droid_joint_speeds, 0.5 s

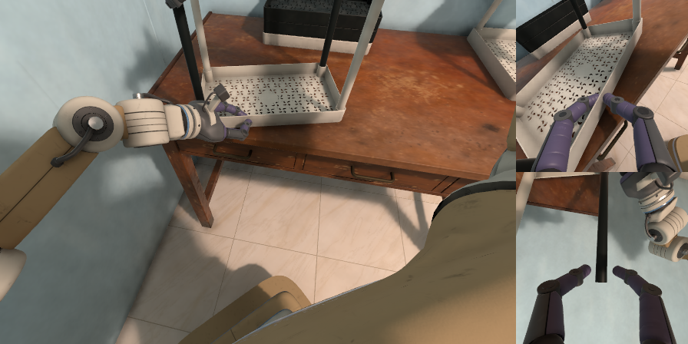R joints -40 131 71 99 -39 26 17, 529 -175 269, 46 67 -58, -82 57 1, 32, tips 0 -25 146, 0 24 147. L joints 76 -15 -66 52 -43 -8 124, 476 -243 28, 17 -84 -51, -96 -2 -29, 1, tips 0 9 146, 0 -8 146. Torso joints 274. Camera 117 -42 402, 48 -32 -82, -55 -83 0

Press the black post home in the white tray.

[0.13, 0.00, 0.06, 0.15, -0.05, -0.09, 0.24, 0.74, 0.000, 0.000, 0.000, 0.000, 0.000, 0.000, 0.00, 0.00, 0.00, -0.01, 0.00, 0.00, 0.00, 1.00, 0.000, 0.000, 0.000, 0.000, 0.000, 0.000, 0.000]
